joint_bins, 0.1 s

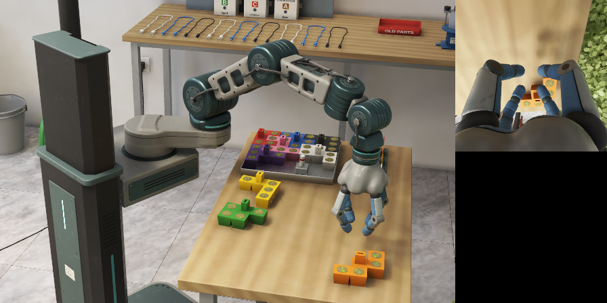R joints 45 44 49 58 1 73 15, 178 -624 882, 0 0 -100, -26 -97 0, 40, tips 0 -29 157, 29 0 158, 0 30 157, -30 0 157. Torso joints 538. Base. Camera -1010 -1463 1740, 61 66 -43, 73 -68 1

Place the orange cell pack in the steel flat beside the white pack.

142 116 137 114 129 133 120 64 128 128 128 128 128 128 128 128 128 128 128 128 128 128 128 128
